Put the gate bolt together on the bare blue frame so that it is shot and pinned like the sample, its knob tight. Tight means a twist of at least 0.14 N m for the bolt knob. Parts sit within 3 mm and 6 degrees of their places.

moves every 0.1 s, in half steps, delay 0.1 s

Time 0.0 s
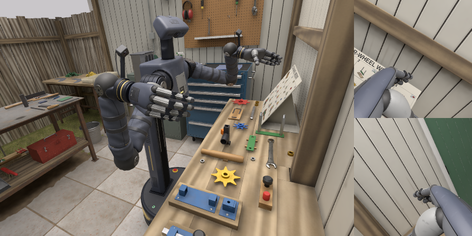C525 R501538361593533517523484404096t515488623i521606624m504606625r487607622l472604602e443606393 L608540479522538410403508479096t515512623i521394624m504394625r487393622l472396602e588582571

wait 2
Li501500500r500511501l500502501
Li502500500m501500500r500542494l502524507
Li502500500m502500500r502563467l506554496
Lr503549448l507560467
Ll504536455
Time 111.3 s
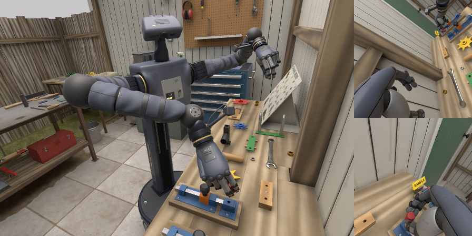C525 R530600344541591500501499400013t515530624i524558625m506558626r490542556l478541551e433531371 L598551452528592474515523596047t515484624i524422626m507422625r490460566l479461559e599547559

R496514499m500495498l500501500
hold
hold
hold
hold
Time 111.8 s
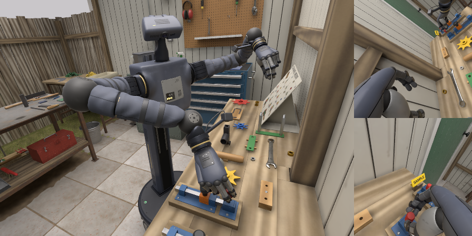C525 R529603344540591500501499400013t515530624i524558626m506558626r490543556l478542551e433533370 L598551452528592474515523596047t515484624i524422626m507422625r490460566l479461559e599547559

R502500501499500502500
R501502503499500504500
R501506503498500506500
R501510503498500506500
R500514500499500504500
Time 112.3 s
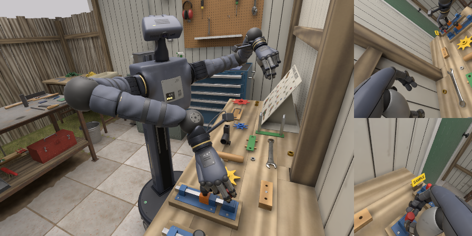C525 R529603344538592499501498400013t515530624i524558626m506558626r490543556l478542551e434533370 L598551452528592474515523596047t515484624i524422626m507422625r490460566l479461559e599547559

R500518500
R500520500499500502500
R500518500
R500514500
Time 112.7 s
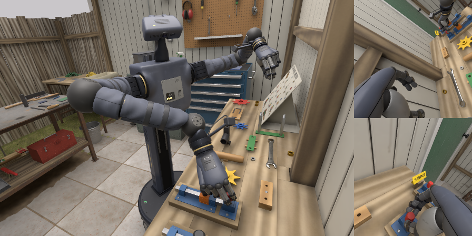C525 R529607344536593498501497400013t515530624i524558626m506558626r490543556l478542551e436534369 L598551452528592474515523596047t515484624i524422626m507422625r490460566l479461559e599547559

R500508500
hold
R499500502
hold
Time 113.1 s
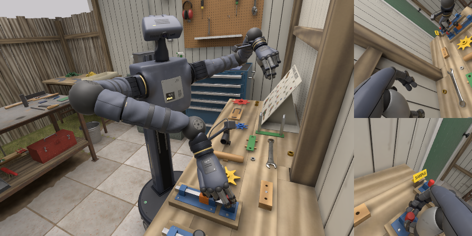C525 R529609344536593498501497400013t515530624i524558626m506558626r490543556l478542551e436535369 L598551452528592474515523596047t515484624i524422626m507422625r490460566l479461559e599547559

hold
R500500500500502500500t500507498i500497498m500496498
Rt500502500i500499500m500499500
Rt500499500i500501500m500501500
R500500500502502501500t500498500i499502500m500502500
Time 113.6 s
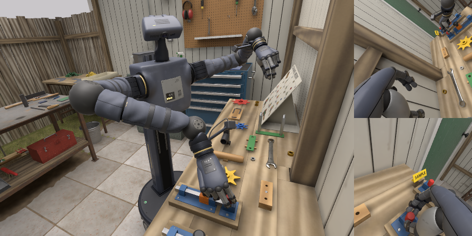C525 R529609344536593498500497400014t515530624i524558625m507559626r490543556l478542551e437535369 L598551452528592474515523596047t515484624i524422626m507422625r490460566l479461559e599547559

Rt500497500i499503500m500503500
R500498500t500496500i500504500m500504500
R498490499t500489500i500514500m500514500r500500503l501498503
R496476500498498499500t500485500i500519500m500518499r500499504l500499503e490482505
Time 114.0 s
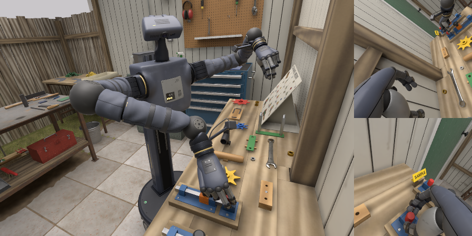C525 R529609344536593498499498400021t515526624i523562626m507562626r490543556l478542551e437535369 L598551452528592474515523596047t515484624i524422626m507422625r490460566l479461559e599547559

R491454501497498501500t500490500r500498507l500499504e486472508
R485438501496498505500l500499502e481466510
R470426501495500509500r500501503l500500502e469462514
R452424501493502512500r500500502l501498503e458464516
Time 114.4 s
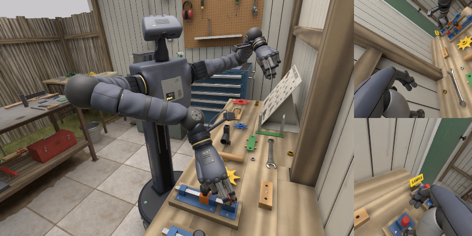C525 R527600344534594497501496400052t515513624i523580626m507580625r490541563l478540555e434530371 L598551452528592474515523596047t515484624i524422626m507422625r490460566l479461559e599547559

R434434501493502514500r500500502
R420448502493502514500l501499503e430496515
R408462502492502516500r500499501e420510515
R404470500492502516500e418512519
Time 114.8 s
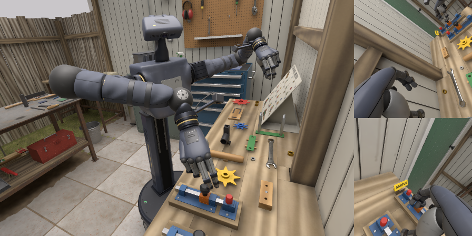C525 R514586344525596491500491400052t515513624i523581626m507580625r490541565l479539558e422525374 L598551452528592474515523596047t515484624i524422626m507422625r490460566l479461559e599547559

R401476501490502515500
R403482502490502515500e419532523
R414484502493502514500e428538522
R427486501493500512500
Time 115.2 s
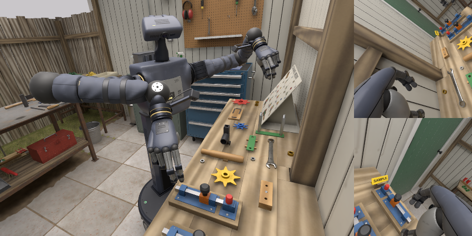C525 R492581344514598483500483401052t515513624i523581626m507580625r490540566l479539560e404530378 L598551452528592474515523596047t515484624i524422626m507422625r490460566l479461559e599547559

R449490500495500509500
R468494499498502506500
R487496500
R497498501
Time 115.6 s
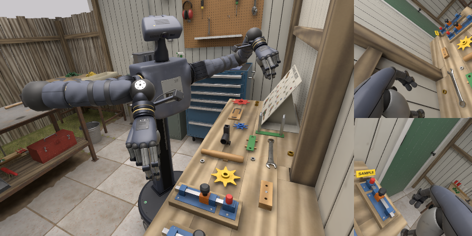C525 R480579344508598480500480402052t515513624i523581626m507580625r490540566l479539560e395535382 L598551452528592474515523596047t515484624i524422626m507422625r490460566l479461559e599547559

hold
hold
hold
hold
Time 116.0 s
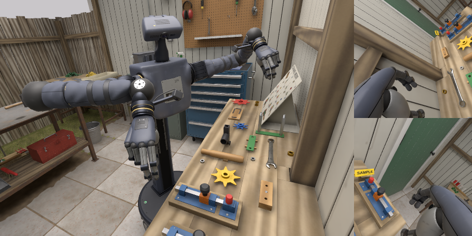C525 R479578344507598480500480402052t515513624i523581626m507580625r490540566l479539560e394535382 L598551452528592474515523596047t515484624i524422626m507422625r490460566l479461559e599547559

hold
hold
hold
hold
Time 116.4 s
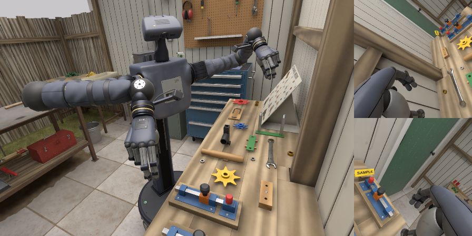C525 R479578344507598480500480402052t515513624i523581626m507580625r490540566l479539560e394535382 L598551452528592474515523596047t515484624i524422626m507422625r490460566l479461559e599547559

done
